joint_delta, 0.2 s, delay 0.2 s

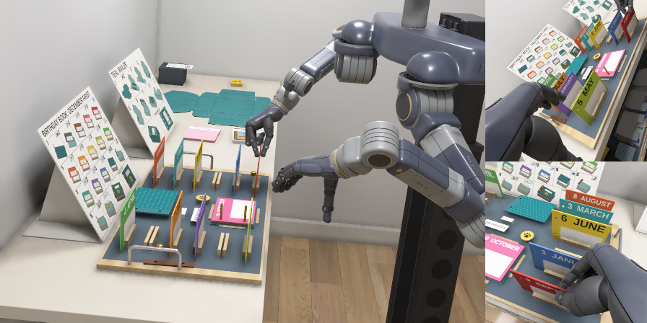R joints 104 92 -118 138 48 -33 78, 328 -228 116, 4 48 -88, 96 -28 -11, 0, tips 15 38 125, 16 54 126, 7 44 74, -10 40 66, -21 39 60. L joints 95 59 -63 104 106 -90 -50, 374 327 206, 14 -21 -97, -54 80 -26, 96, tips 15 12 123, 21 -106 124, 4 -106 125, -13 -107 122, -28 -104 102. Torso joints 559. Base. Camera 835 1600 763, -23 -91 -34, -97 22 7

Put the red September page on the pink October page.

R454595579501653494508501t503527488i506475486m500500497r500500497l501500497 L499500500499500500500500 B500500500
